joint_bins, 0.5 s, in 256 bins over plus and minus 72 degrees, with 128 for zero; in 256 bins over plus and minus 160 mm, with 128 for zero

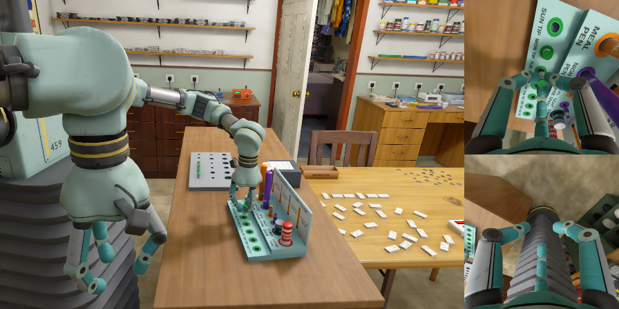R joints 134 62 -123 121 -103 104 1, 391 -322 302, 1 0 -100, -95 -32 -1, 43, tips 0 -29 147, 26 15 147, -25 15 146. L joints 69 46 -82 98 -137 102 87, 495 263 57, 0 0 -100, 38 93 0, 9, tips 0 13 146, 11 -6 145, -11 -6 145. Torso joints 477. Base. Camera 579 -617 592, -14 92 -37, 98 17 4

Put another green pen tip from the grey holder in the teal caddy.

128 128 128 128 128 128 128 77 128 128 128 128 128 128 128 128 128 126 127 127 128 125 126 130 0 128 128 128 128 128 128 128 128 128 128 128 128 128
